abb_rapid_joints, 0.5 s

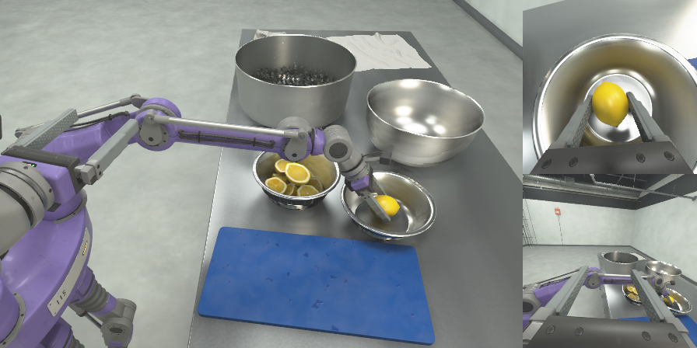R joints 33 -14 88 87 111 87, 332 -123 1355, 20 98 -7, 98 -20 -3, 80. L joints -1 68 92 9 47 165, 869 141 930, 63 -12 -77, -20 -98 -2, 61. Torso joints 331. Camera 559 -545 1639, -1 75 -66, 100 2 1
T_ROB_R: MoveAbsJ [32.5,-14.2,87.8,86.7,110.7,86.9], vmax, fine, tool0;
T_ROB_R: g_MoveTo 80.0;
T_ROB_L: MoveAbsJ [-0.6,67.6,92.1,8.8,47.2,164.7], vmax, fine, tool0;
T_ROB_L: g_MoveTo 61.4;
Set_torso [330.9];

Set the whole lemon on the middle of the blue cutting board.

T_ROB_L: MoveAbsJ [-0.5,67.6,92.2,8.8,47.2,164.6], vmax, fine, tool0;
T_ROB_L: g_MoveTo 52.4;
